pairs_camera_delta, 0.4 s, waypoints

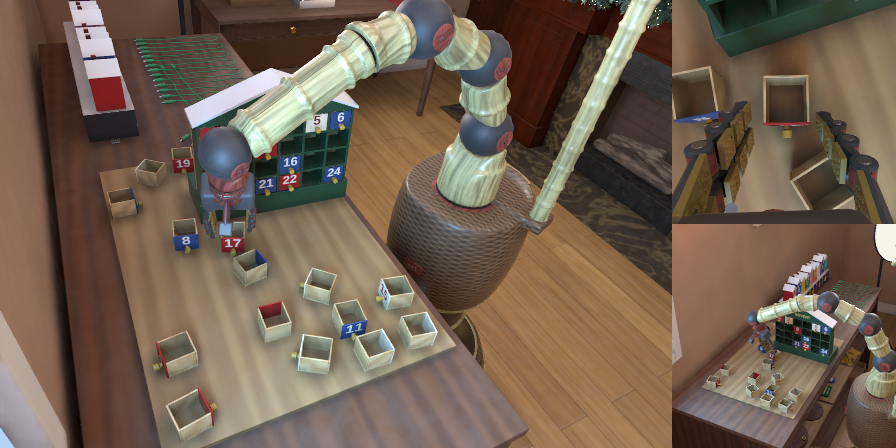R -217 2 1007, -16 40 90, 98 -1 18, 59. Camera 778, 11 -75 -65

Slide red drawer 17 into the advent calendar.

position x=-5 y=+26 z=+37 rotation rx=+0.0 ry=+1.2 rz=+0.5
